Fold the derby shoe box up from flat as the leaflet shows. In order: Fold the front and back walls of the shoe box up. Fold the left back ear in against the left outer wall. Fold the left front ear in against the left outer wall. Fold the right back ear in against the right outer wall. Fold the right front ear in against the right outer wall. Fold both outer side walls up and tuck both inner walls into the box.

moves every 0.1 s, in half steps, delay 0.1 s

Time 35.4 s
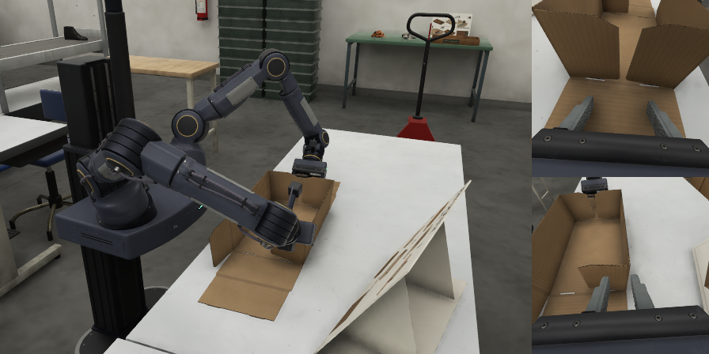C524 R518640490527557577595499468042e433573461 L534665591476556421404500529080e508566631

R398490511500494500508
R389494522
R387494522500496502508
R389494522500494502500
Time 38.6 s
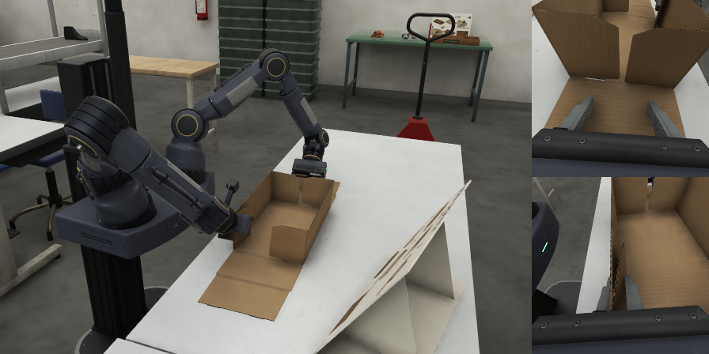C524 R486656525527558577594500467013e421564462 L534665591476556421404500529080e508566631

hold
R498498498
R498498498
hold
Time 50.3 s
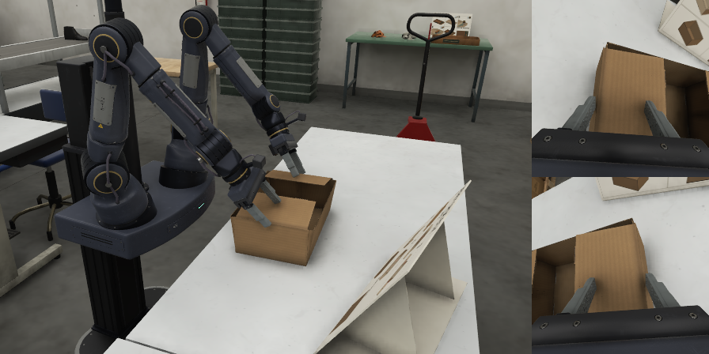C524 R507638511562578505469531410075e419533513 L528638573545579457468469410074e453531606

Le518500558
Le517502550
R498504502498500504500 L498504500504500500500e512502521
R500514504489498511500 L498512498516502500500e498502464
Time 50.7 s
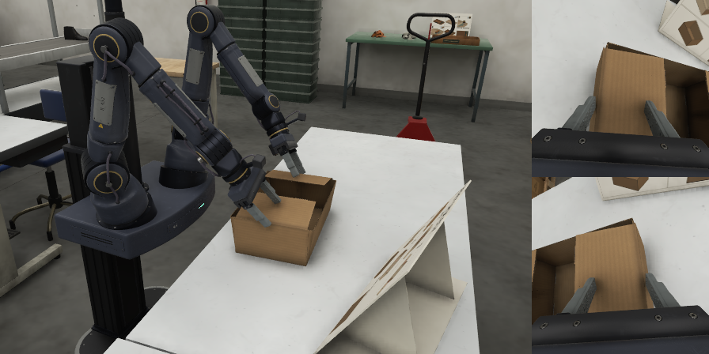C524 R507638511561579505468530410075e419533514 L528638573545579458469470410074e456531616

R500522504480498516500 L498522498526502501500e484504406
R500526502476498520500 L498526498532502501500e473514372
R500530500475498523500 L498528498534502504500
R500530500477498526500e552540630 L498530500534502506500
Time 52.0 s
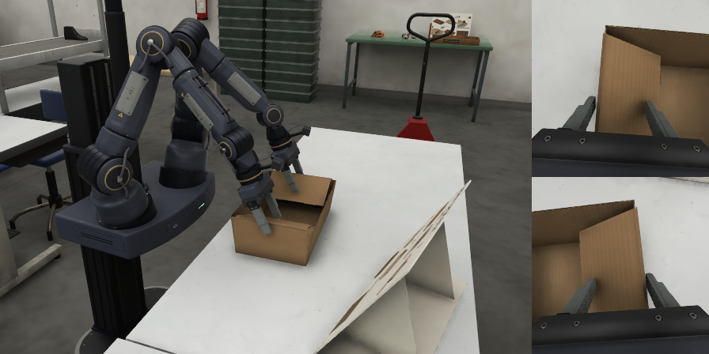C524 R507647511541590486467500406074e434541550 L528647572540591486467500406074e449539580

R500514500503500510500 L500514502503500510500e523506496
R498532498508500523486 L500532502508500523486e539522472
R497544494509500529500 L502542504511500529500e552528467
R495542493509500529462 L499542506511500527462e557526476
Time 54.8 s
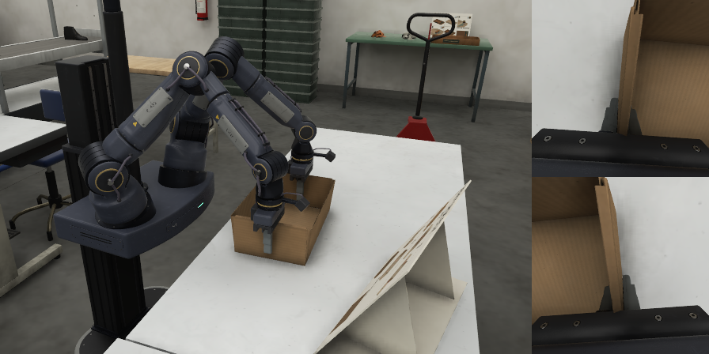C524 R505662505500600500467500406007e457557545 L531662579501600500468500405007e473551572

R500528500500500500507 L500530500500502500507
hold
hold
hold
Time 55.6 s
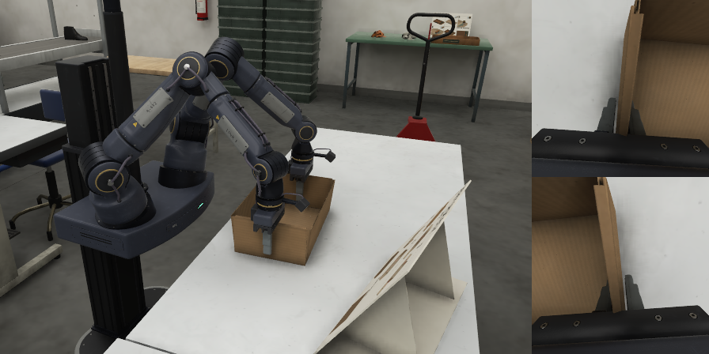C524 R504662505500600500467500406014e457557545 L530662579500600500467500405014e473552572

R500528500
L500530500
R500530498 L500532500
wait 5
R500490498499500492531 L500490500497502494531
R500448498496500483538 L500450500494502485538
R498414500491500473500 L500416500491500473500
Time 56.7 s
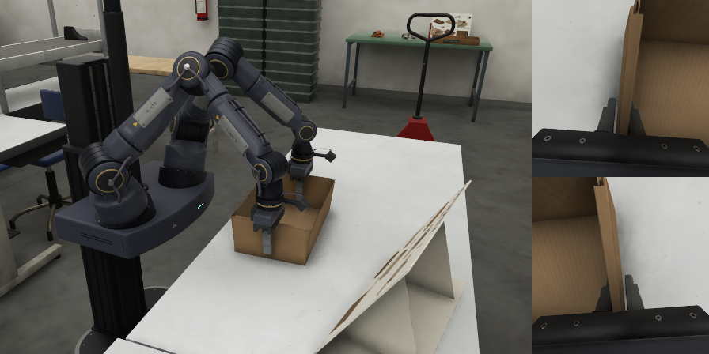C524 R505661504502600499467500406014e453553545 L531661579502600499467500406014e469548574

R496402504487500468540 L496402500490500467540
R496406502488500466540 L496404500488500464540
R498412500488498464537 L498410502488502464532
R487430495490494467500e412454497 L493430513487506468500
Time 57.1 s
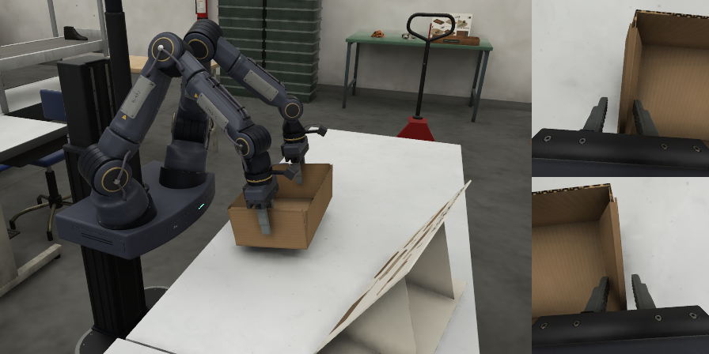C524 R505641504525597491467500406048e434541548 L531641579525596491467500406052e451537586

R473450489493488469513e412456472 L485450525487512470507
R463464486495484469500 L480464534485516472500
R459470486495482469503 L478470536485518474504
R459472486495482473500 L476474536486518476500
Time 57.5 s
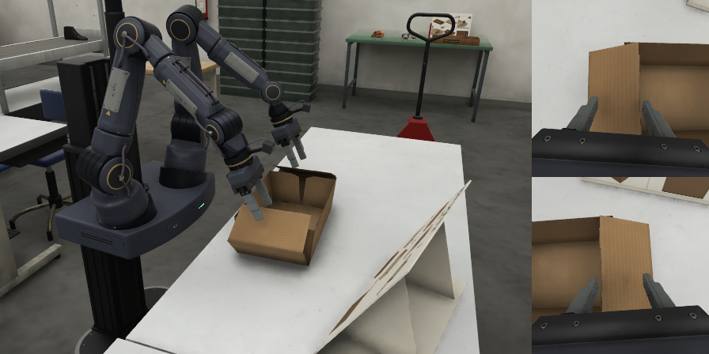C524 R499631502547588490476502403070e414532538 L528631585543588478458498409070e441530609

R463474488495482475500 L478476532488518477500e465498603
R467476488494484477503 L481478528490516479503
R467478488496486477500 L481480526490514481500
R471478491496488479500 L481482524492512483500
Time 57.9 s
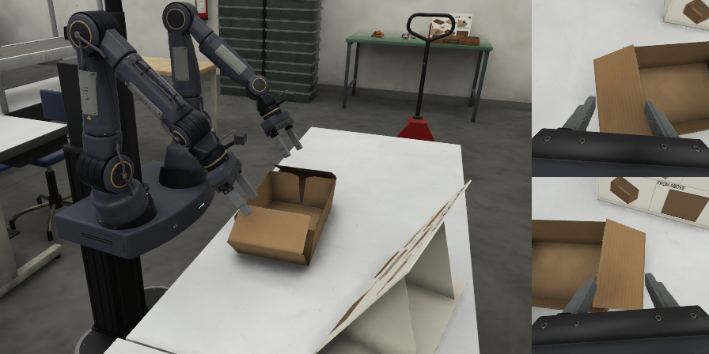C524 R492625499563578494488502401073e396530521 L524626591552578465447498415073e434531628

R477486493498490484500 L486486521493510487500e471506527
R486496499 L493492511e483500492
L500498504498500498500e493496469
L500500502e497494455
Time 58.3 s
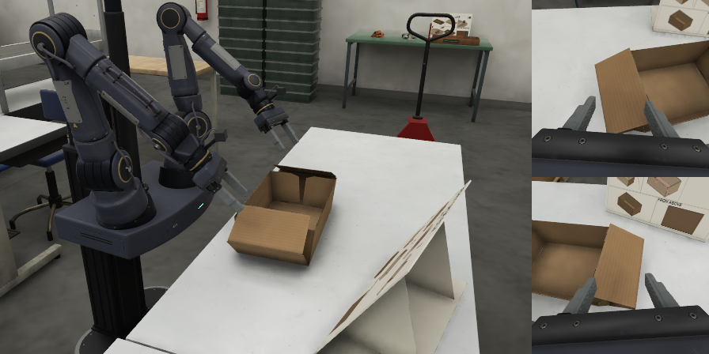C524 R488623498570572497494501400073e388532513 L522623594556572459442499418073e429531629

Le497494449
Le500496444
Le501498436
Le504502430
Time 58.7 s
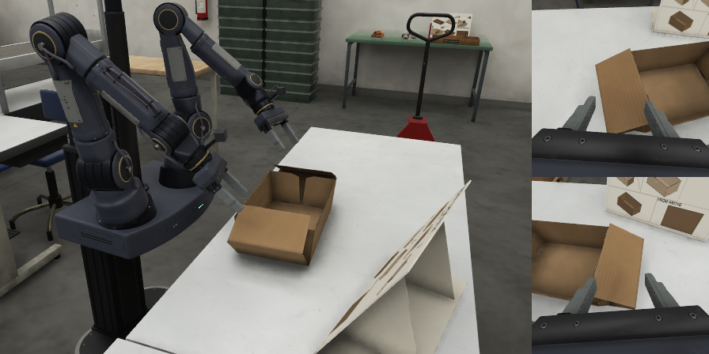C524 R488623498570572497494501400073e388531513 L522623594556572459443498418073e429530617

Le504506422
Le509510413
Le514514407
Le518520403
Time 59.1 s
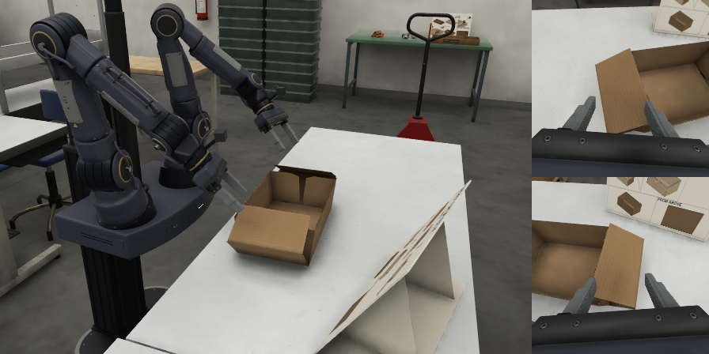C524 R488623498570572497494501400073e388531513 L522623594556572459443498418073e431532599

Le523528402
Le527536398
R496496500500498498504 L498498502498502498504e527534420
R490490497499496494500e480504496 L495494508497506494500e517514470
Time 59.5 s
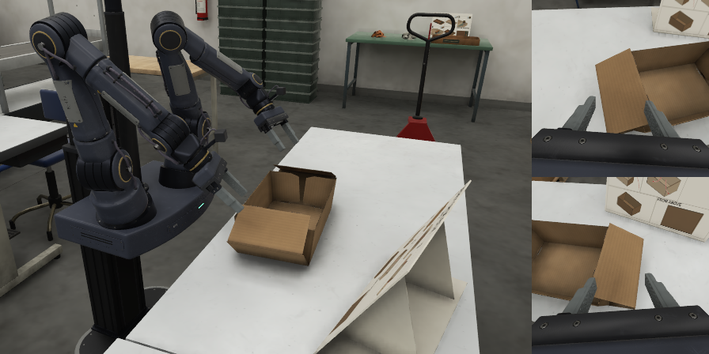C524 R488623498570572497494501400073e388532512 L522623594556572460443499418073e436539580

R484488498499494490500e471506491 L491488513495508491500
R478492500499492492500e474504499 L488486517495508489500
R478496500499492494500e484500516 L488488517495506489500
R485490494497494490500e493498531 L490490515495506491500
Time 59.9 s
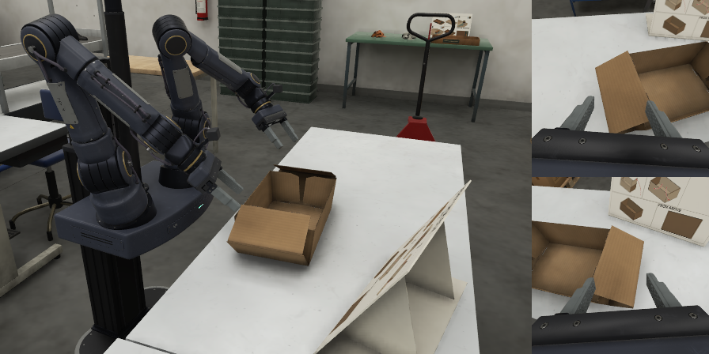C524 R485622498573568500499501400077e383532513 L520621597558567455439500421077e436537583

R494488495497496490500e495498524 L493492509497504494500
R498492498e499498508 L498496504498502498500
hold
L500500502
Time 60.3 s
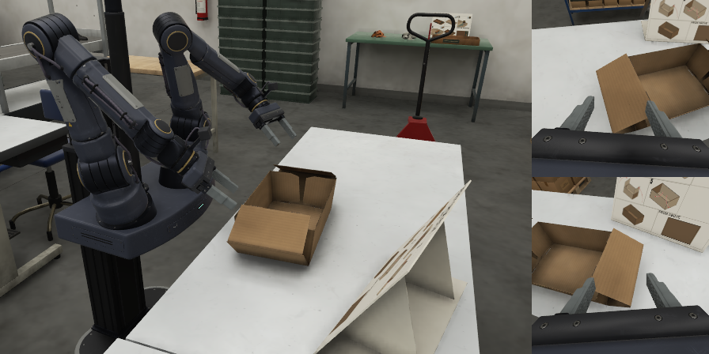C524 R484620497577564501501500400077e382532516 L519620598560564452437500423077e437536585

hold
hold
R513500495504506504500 L512500497499494506500
R528500487507512509500e531498489 L527500495499488510500
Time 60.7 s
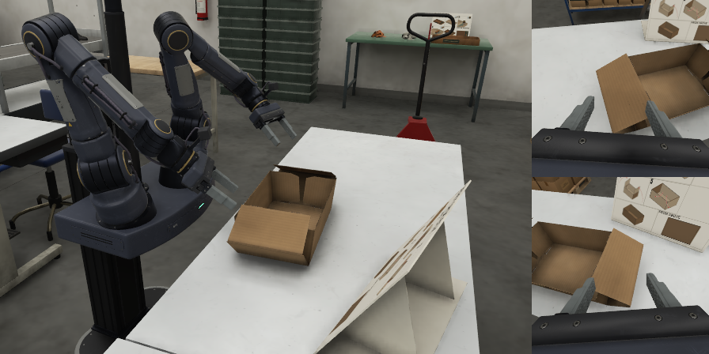C524 R484620497576565500500501400077e383532515 L520620598559565452438499422077e437536585

R538500482509514509500e543496493 L535502494499484514500
R538498482511514509500e550494505 L535502496499484514500
R538496484511514511500e558492520 L535500494498484516500
R538500484511516513500 L535500494498484516500
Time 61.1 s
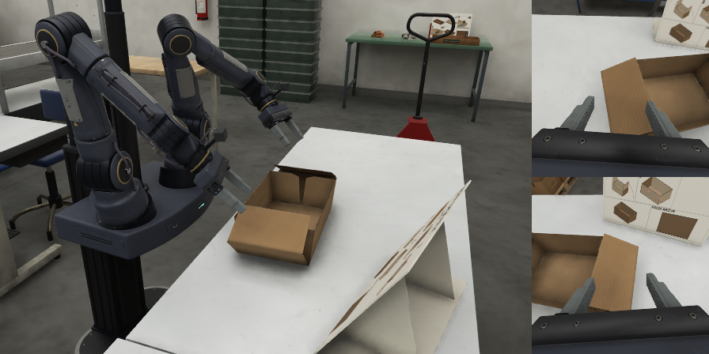C524 R493620493571571498489508401077e393530516 L527620596557571458448492415077e441538581

R542502484511516513497 L539500494498482516497
R551502479514520516500 L547500493498478520500
R551504477519520514500 L549504491496476522500
R538514482523516511500 L541512494492480521500
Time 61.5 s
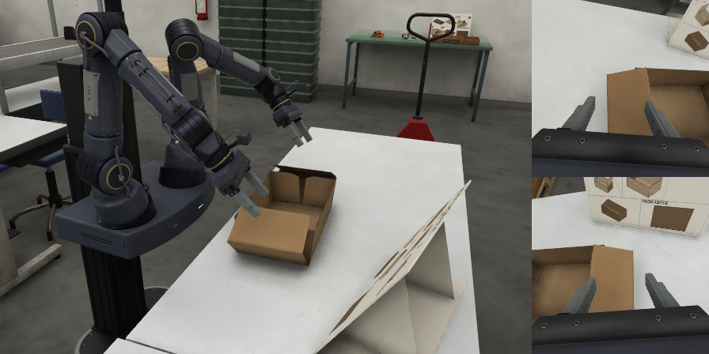C524 R503621488562578497475516404074e413531528 L537621595552578465462484409074e448541576

R520524486526510503500 L524522499484486518500
R499534492529504495500 L505532507474494515500
R488538495533500491500 L495540512466498512500
R484538496533500490500 L491542513466500512500
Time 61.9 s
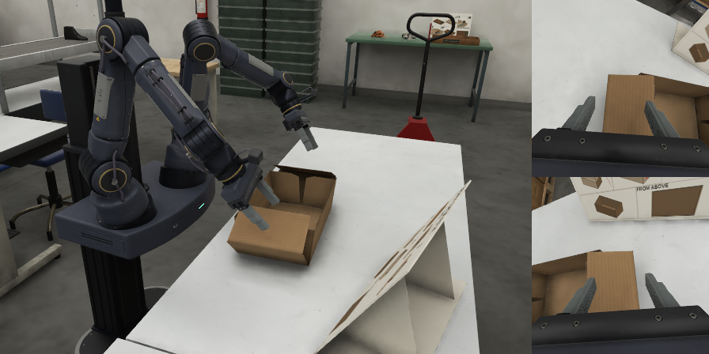C524 R504628486563577510471535411074e420533518 L540628595545577455471466411074e460540583

R485540494533500490500 L491542513464500512500
R484542496533500490500 L491542513464500512500e579508567
R488534497529498491500 L491534511471500509500e569514552
R492518497517500494500 L493520507483500506500
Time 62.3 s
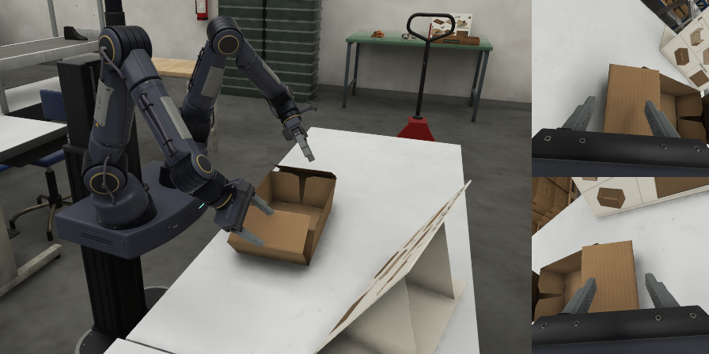C524 R502636485568568527475557422074e426537507 L538636598539568438475443422074e475540597

hold
R496498502500500500500
hold
hold
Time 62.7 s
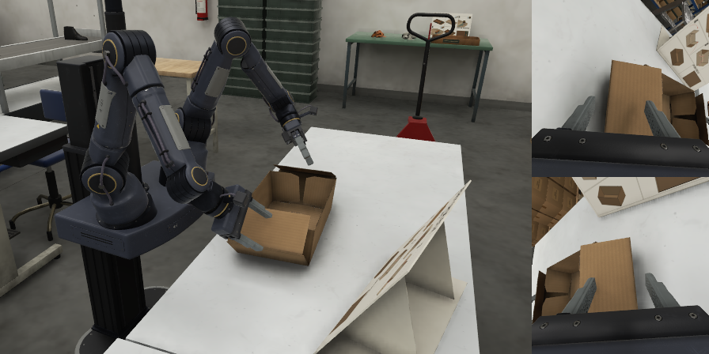C524 R502637485569567529475559423074e427538506 L538637598538567436475441423074e477541598

R504518517506500499500 L494516485496500502500
R509534531510500497500 L489534471490500503500
R510538535510500497500 L488538464490500503500
R510526535 L488528466
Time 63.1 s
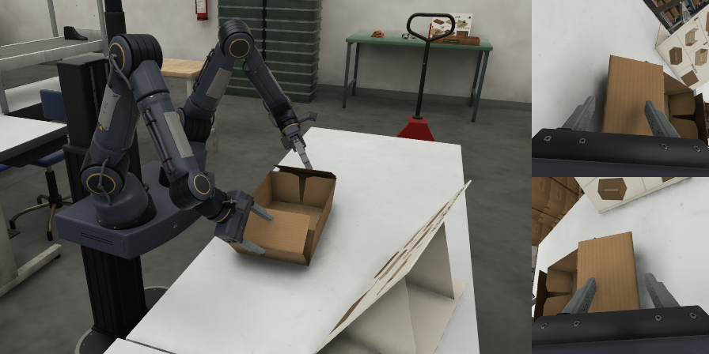C524 R503642490569564532476563426074e432540504 L537642593537564433476437426074e481543598

R508508537496500500500 L486506466504500498500
R508490537486500502500 L486490466513500495500
R508480537479500506500 L486480464519500492500e432480458
R508480535477500508500 L486482464523500492500
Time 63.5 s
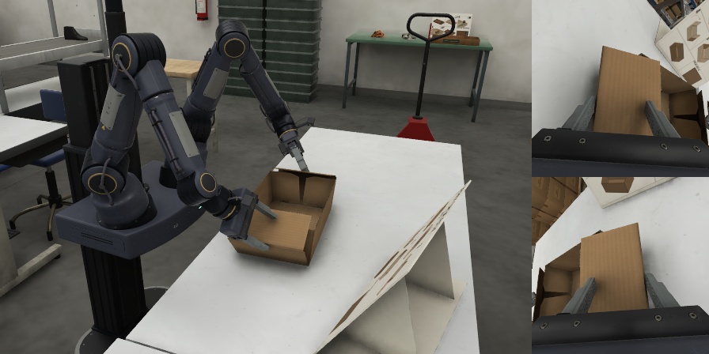C524 R505642497568568527475557422074e430538509 L534642586539568438475443422074e473541593

R510484535477500508500 L488484464525500493500
R512486538477500508500e485486549 L488486464523500492500
R510490537479500508500 L486488466521500492500
R510490533481500506500 L487490468519500494500
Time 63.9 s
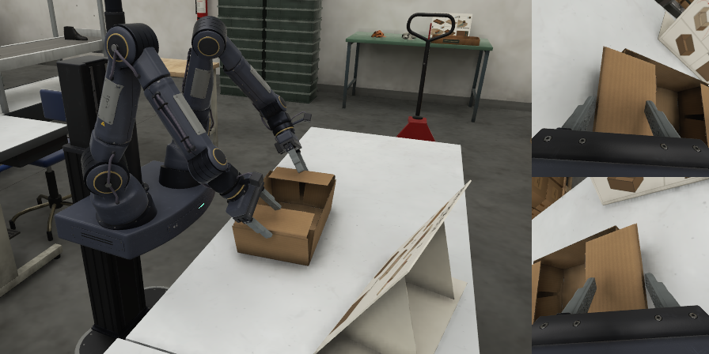C524 R508639505564575516472542414074e426535518 L532639579543575449472458414074e458539584

R509492531483500504500 L489492469517500494500
R507494527485500504500 L491494473515500496500
R504496521490500503500 L492496481510500497500
R503496512494500501500 L495496489
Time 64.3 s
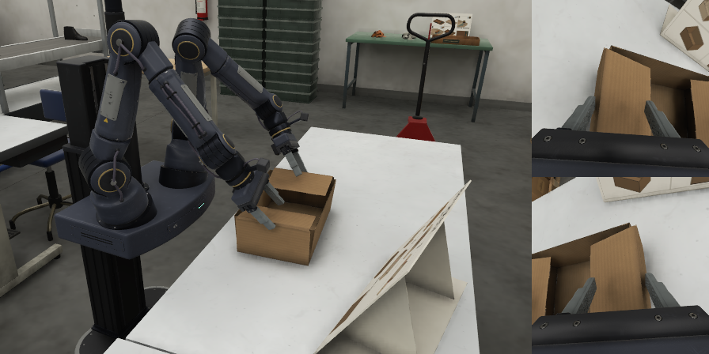C524 R510638510562578508471532410074e425534526 L530638573545579458471468410074e449541577

L496498496502500498500
R500498504
R498498502500500500500 L498498500
hold
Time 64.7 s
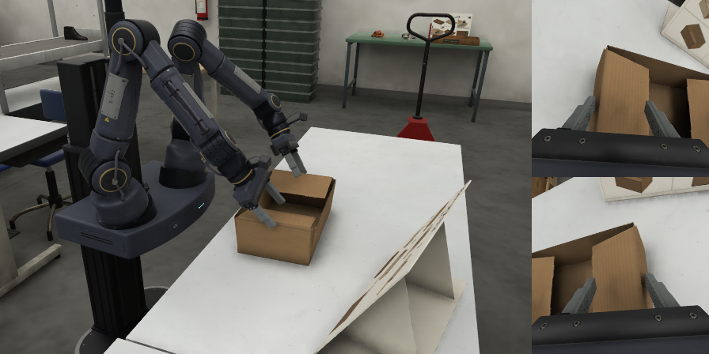C524 R510638511561579507471531410074e425534527 L530638573546579459471469409074e447541577

hold
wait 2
Le498514478
Le496534447
Le496550427
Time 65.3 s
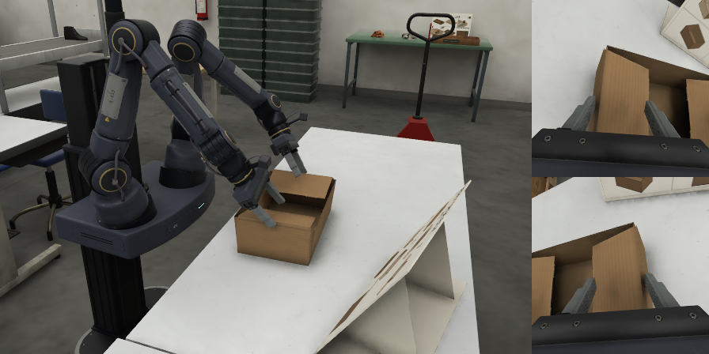C524 R510638511561579507471531409074e425534527 L530638573546579458471469409074e447544572

Le498558425
Le502564426
Le505566432
Le507570436
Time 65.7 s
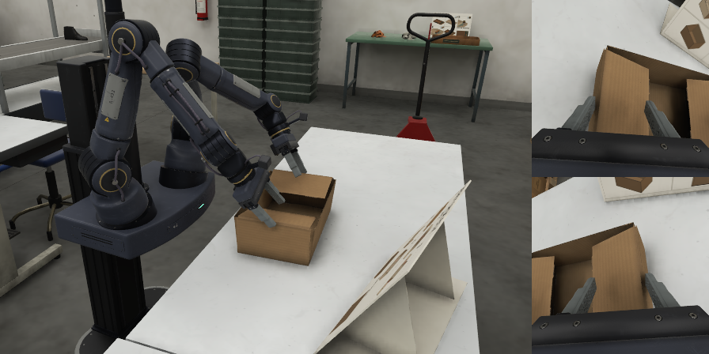C524 R510638511561579507471531410074e425534527 L530638573546579459471469409074e446556557

Le509576439
Le512578445
Le515580451
Le517584456
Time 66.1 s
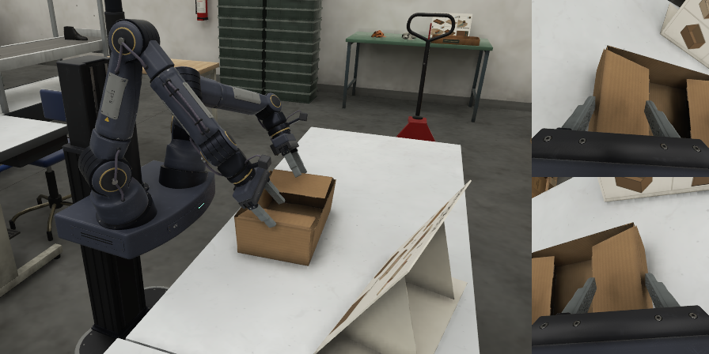C524 R510638511561579507471531410074e425534527 L530638573546579459471469409074e448572545

R500500502498500502500 L498502500502502500500e516584462
R500510502489500507500 L498510500512502499500e499572470
R500520504480498514500 L498518500522502500500e480556476
R499524506478498520500 L498524498528502501500e472550481
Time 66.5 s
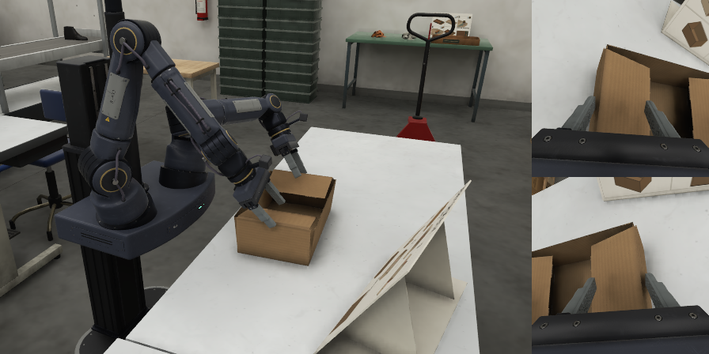C524 R510639511559581503470525408074e428536534 L530639572545581463470475408074e448587538

R499526506478498522500 L498528500532502503500e470548483
R500530502477498524500 L498530500533502508500e475548485
R500530500479498526500 L498530502531502509500e487542491
R498536500491498529500 L500536502524502519500e511532493
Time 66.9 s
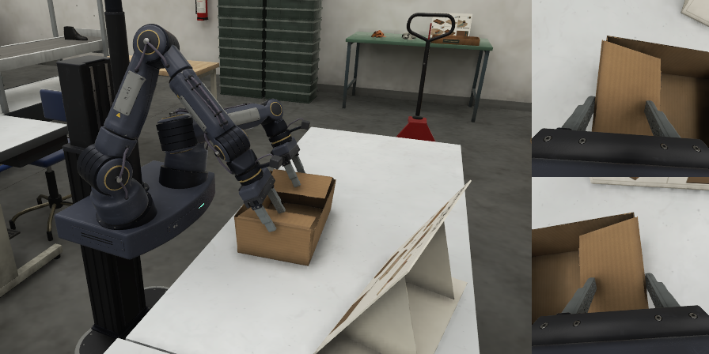C524 R510645511545589491469506405074e436545555 L530645572542589482469495405074e443597535

R498542500503500530486 L500542504515500526485
R497544494509500531500 L502544504511500531500
R495542493509500529462 L501540508509500529461
R491534487509500527500 L502532516507500527500
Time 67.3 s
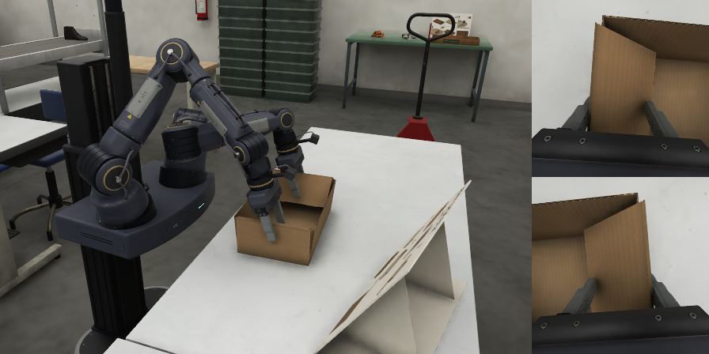C524 R510654510525597492469499405062e448553557 L530654573524597492469500405074e451599535

R490528481509500527490 L504528523509500527460e555508508
R492524481511500527490 L504526521509500529462e557510510
R494522481509500525474 L504524519507500527490e555510512
R494512483506500517500 L504510517504500517484
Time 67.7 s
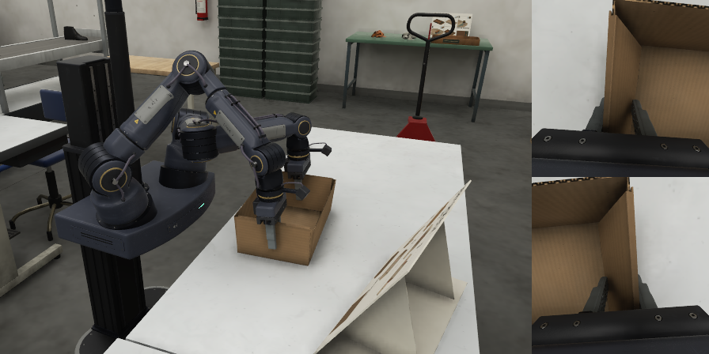C524 R508660506505600498469500405036e458560552 L531660577505600499469500405019e463600538

R493500487501500506467 L502498514501500506491
R495492493 L499492510500500500490
R498490498 L498492504
L498494500
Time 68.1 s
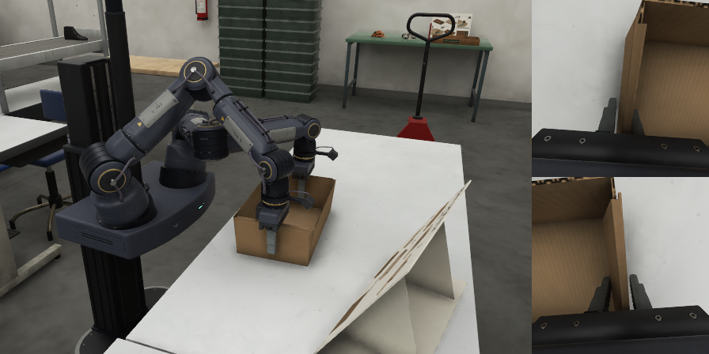C524 R507660504500600500469500405013e459561551 L532660579500600500469500405006e465599538

R500496502
hold
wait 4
R500500502 L500500500
R500502502 L500504500
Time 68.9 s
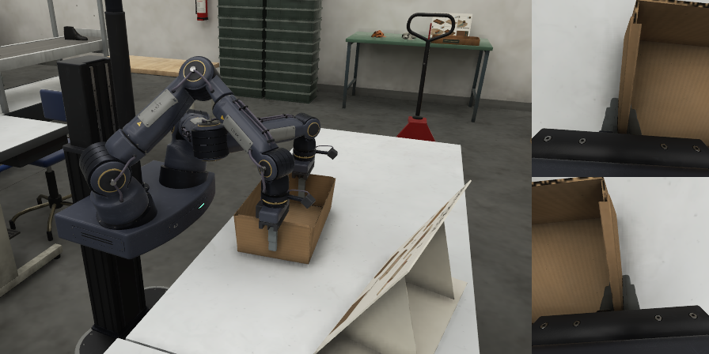C524 R508660504500600500469499405006e459561551 L532660579500600500469500405006e465599538

R498504502 L498506500
R498504502
hold
hold
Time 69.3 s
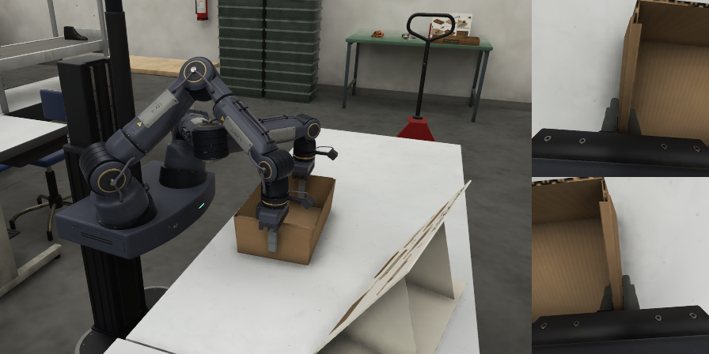C524 R507660504500600500469500405006e459561550 L532661579500600500469500405006e465599538

R500506502500500498500 L498508500
R500514502 L498516500
R498520502 L498520500
R498526502 L498524500
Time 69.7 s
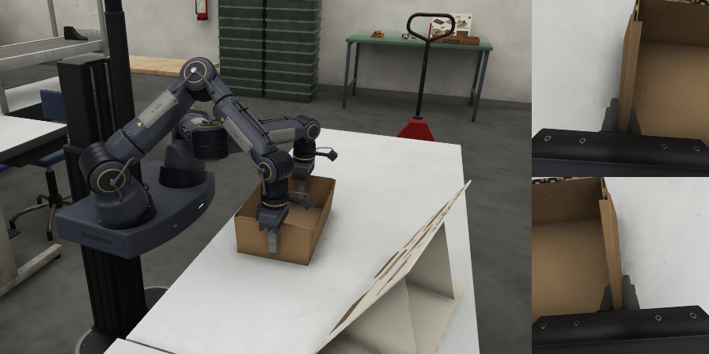C524 R508661504500600500469500405006e460561550 L532662579500600500469500405006e465600538

R498528502 L498528500
R498528502 L498528500
R498528502 L498528500
L498530500
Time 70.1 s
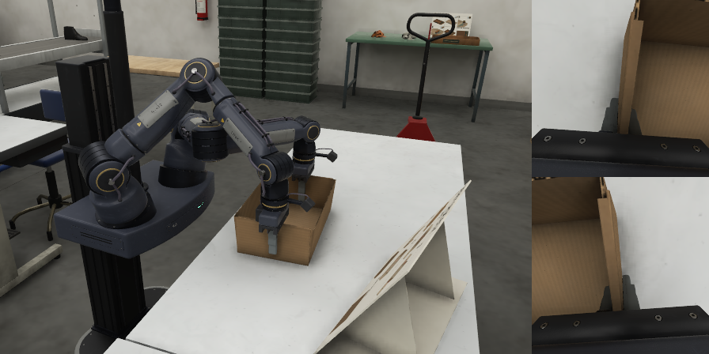C524 R508662504500600500469500405007e460562550 L532662579500600500469500405006e466600538

hold
hold
R498528502500500500503 L498530500500500500506
hold
hold
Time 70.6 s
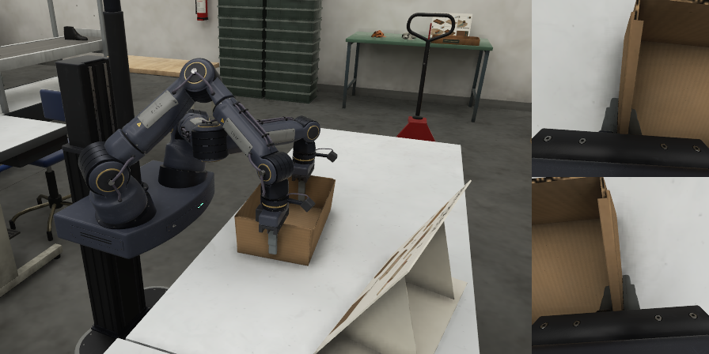C524 R508662504500600499469500405007e460562550 L532662579500600500469500405007e466600538

R498530502
hold
L498532500500500500497
hold
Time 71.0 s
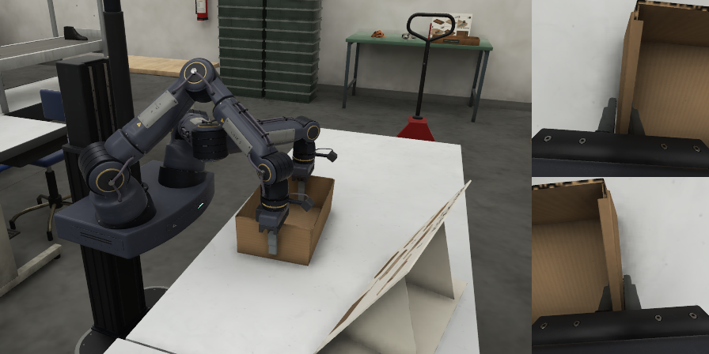C524 R508662504501600500469500405009e460562550 L532662579501600500469500405012e466600538

hold
hold
hold
hold
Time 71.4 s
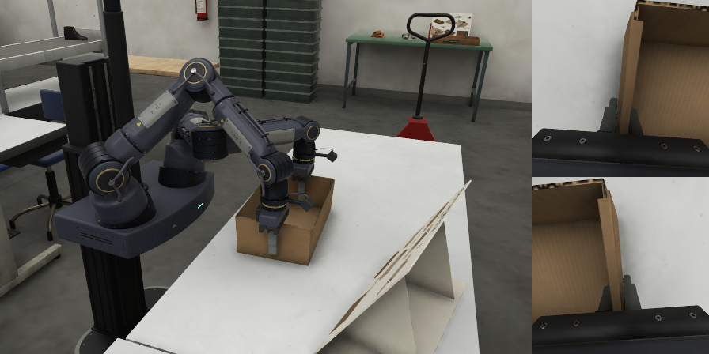C524 R508662504501600500469500405009e460562550 L532662579501600500469500405009e466600538

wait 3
R496532500500500502505 L498532500500500502505
hold
L498532500500500500500
Le498524496
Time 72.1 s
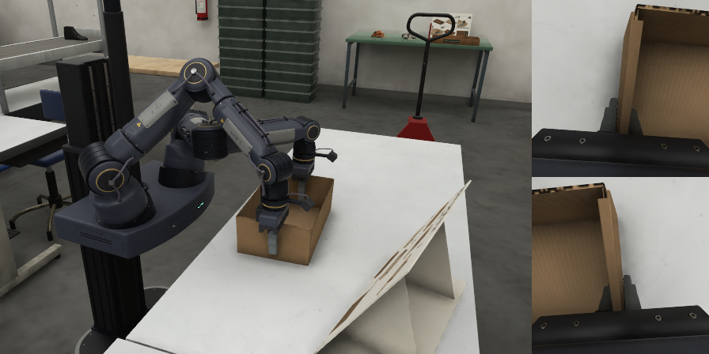C524 R508662504501600500469500405009e460562550 L532662579501600500469500405009e466600539

L498532502
hold
hold
hold
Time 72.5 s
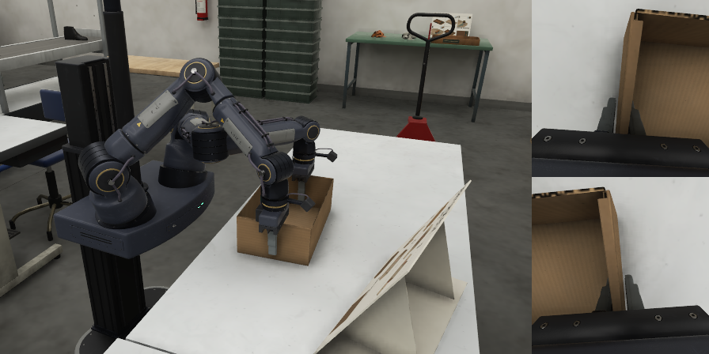C524 R508662504501600500469500405014e460562550 L532662579501600500469500405014e466601538

hold
hold
L498534500
hold
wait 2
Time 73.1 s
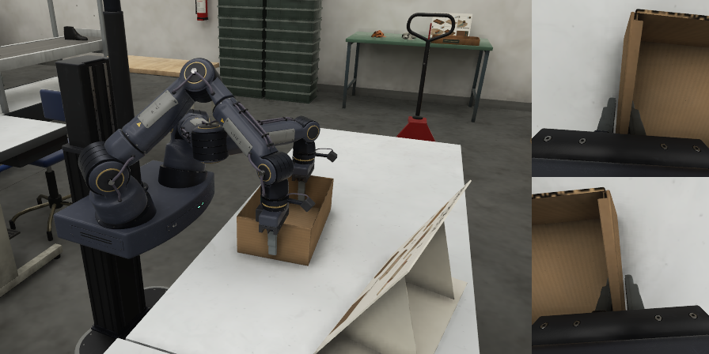C524 R508662504501600500469500405014e460562550 L532662579501600500469500405014e466601538

R498500500498500496524 L498500502498500496524
R496466500497500490540 L498468502497500490540e482484498
R496436500494500481540 L498438502494500479540e468470497
R494424499491500475540 L496424502491500475537e462464496
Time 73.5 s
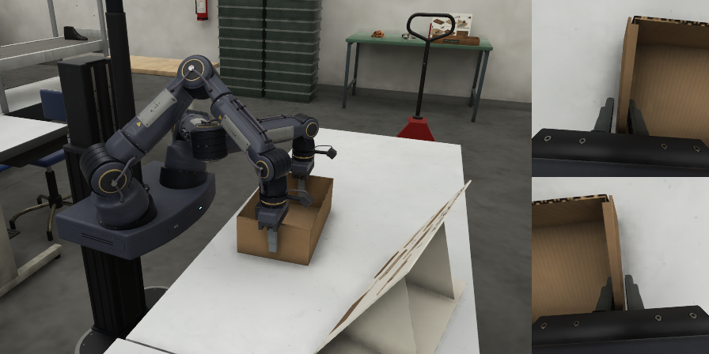C524 R508656504507600498469500405024e454557551 L532656579507600498469500405034e462598538

R496452502494500481532 L496450502494500481500e476474499
hold
L502500500
R500502500 L500502500
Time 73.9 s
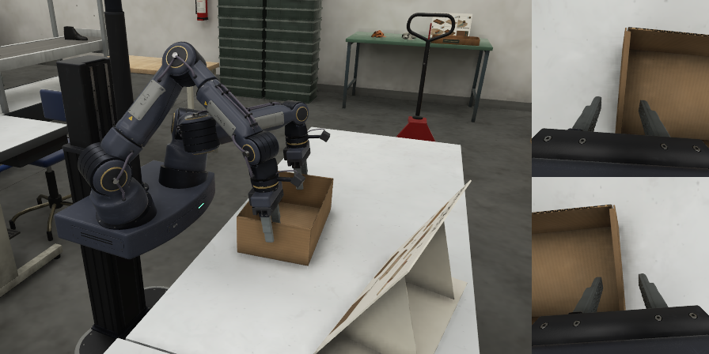C524 R508650504515599495469500405054e449552553 L532650579515599495469500405056e459594538

hold
hold
hold
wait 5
R500460502494500485503 L500460500494500485503
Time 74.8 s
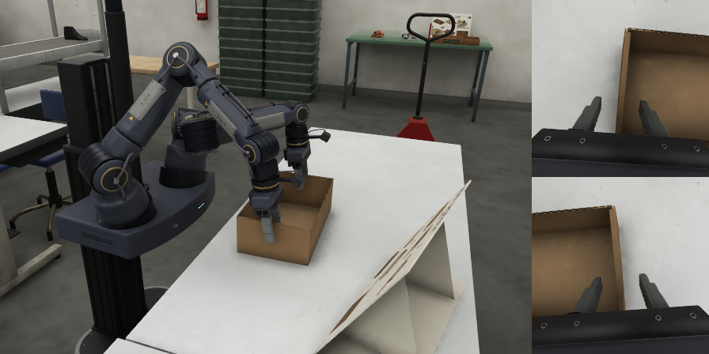C524 R508650504515599495469500405056e449552553 L532650579515599495469500405056e459594538

R498420500491500471507 L498420502489502471506e462466502
R486408499490496463500 L491408511486506464500e455460503
R477430491492490465510 L486430521488510466509e467464509
R469452487493486469500 L483452530487514470500e480458514
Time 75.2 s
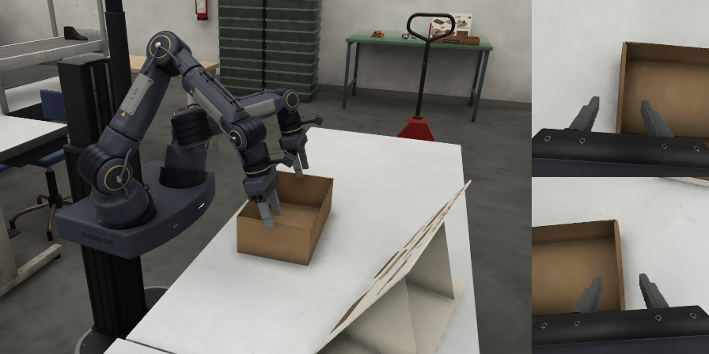C524 R506636504534593491471501404066e431541553 L531636581533594487467499406066e451586539

R462464482495482469504 L478464534485518472503e492452517
R456470483495480469500 L476470540485520472500e502448522
R454470483495480469504 L474470539485520472504e509444527
R453468485495480467500 L474468539485520472500
